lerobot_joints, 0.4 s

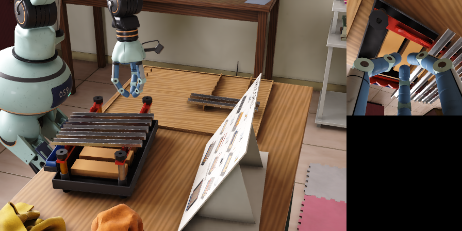R joints 32 25 87 1 51 50, 465 -314 958, 9 -14 -99, 13 -98 15, 11, tips 0 -14 146, 12 7 146, -12 7 146. Torso joints 211. Base. Camera 997 -1479 1585, -29 83 -48, 95 33 -1
{"j1.pos": 32.1, "j2.pos": 24.5, "j3.pos": 86.9, "j4.pos": 1.4, "j5.pos": 51.4, "j6.pos": 50.1, "grip.pos": 8, "thumb_x.pos": 0.0, "thumb_y.pos": -13.9, "thumb_z.pos": 146.5, "index_x.pos": 11.5, "index_y.pos": 6.9, "index_z.pos": 146.3, "middle_x.pos": -11.7, "middle_y.pos": 7.2, "middle_z.pos": 146.4, "t1.pos": 210.6, "forward.pos": 0.0, "left.pos": 0.0, "turn_left.pos": 0.0}

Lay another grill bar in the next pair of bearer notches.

{"j1.pos": 21.1, "j2.pos": 27.3, "j3.pos": 83.2, "j4.pos": -2.2, "j5.pos": 53.9, "j6.pos": 64.3, "grip.pos": 8, "thumb_x.pos": 0.0, "thumb_y.pos": -14.3, "thumb_z.pos": 146.5, "index_x.pos": 11.1, "index_y.pos": 7.2, "index_z.pos": 146.4, "middle_x.pos": -11.4, "middle_y.pos": 7.4, "middle_z.pos": 146.6, "t1.pos": 210.6, "forward.pos": 0.0, "left.pos": 0.1, "turn_left.pos": 0.0}
